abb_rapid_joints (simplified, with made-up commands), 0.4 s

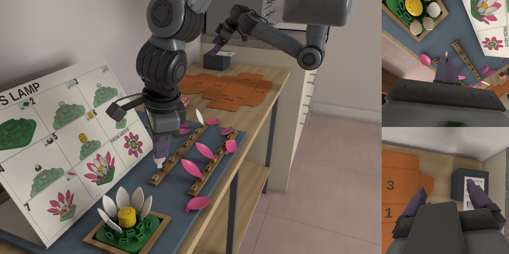R joints -5 3 -1 123 30 -80 -51, 494 -309 133, 60 -11 -79, 27 -90 33, 94. L joints 13 125 -77 109 -13 27 -39, 182 633 151, 18 -17 -97, 70 -67 25, 2. Torso joints 435. Base. Camera -158 1121 512, 43 -78 -46, -88 -48 0
T_ROB_R: MoveAbsJ [-4.7,2.9,-1.3,123.0,29.7,-79.8,-51.1], v10, fine, tool0;
T_ROB_R: g_MoveTo 94.0;
T_ROB_L: MoveAbsJ [13.1,124.7,-76.9,108.6,-13.1,26.6,-38.8], v10, fine, tool0;
T_ROB_L: g_MoveTo 2.2;
Set_torso [435.1];
Set_base [0.0,0.0,0.0];

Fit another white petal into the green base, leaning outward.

T_ROB_R: MoveAbsJ [-4.6,3.0,-1.3,122.9,29.8,-79.8,-51.0], v10, fine, tool0;
T_ROB_L: MoveAbsJ [23.1,122.2,-87.8,98.6,-11.9,25.5,-11.8], v300, fine, tool0;
T_ROB_L: g_MoveTo 0.2;
